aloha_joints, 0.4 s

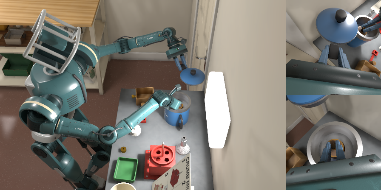R joints 71 -9 -60 56 -117 60 -11, 584 199 121, 30 64 -71, 91 -42 0, 15. L joints 46 59 -16 79 -90 82 -39, 561 418 177, 52 -48 -70, -67 -74 0, 25. Torso joints 405. Base. Camera 777 -978 1373, -22 67 -71, 96 29 -2
[0.802, 1.036, -0.273, 1.381, -1.571, 1.436, -0.674, 0.23, 1.235, -0.150, -1.042, 0.980, -2.038, 1.049, -0.201, 0.13, 0.405, 0.000, 0.000, 0.000]

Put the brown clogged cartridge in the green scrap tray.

[0.797, 1.037, -0.268, 1.386, -1.567, 1.431, -0.673, 0.00, 1.328, -0.123, -0.980, 1.067, -2.029, 1.178, -0.115, 0.00, 0.405, 0.000, 0.000, 0.000]
